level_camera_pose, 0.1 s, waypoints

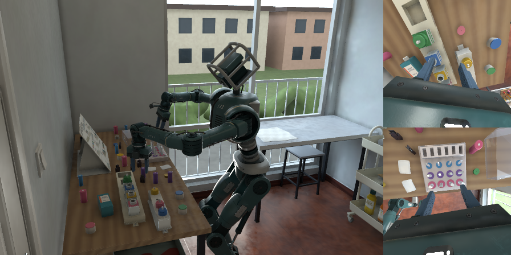R -202 653 1933, -26 96 1, -42 -13 90, 62. L -246 689 1395, 0 100 0, 97 0 -26, 58. Base. Camera 853, 0 32 95, 100 -1 0
R449663733474596501458487590062 L439672599500600500597500474058 B500500500

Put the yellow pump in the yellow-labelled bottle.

R449663733474597501458488590062 L448674593500600500594500535058
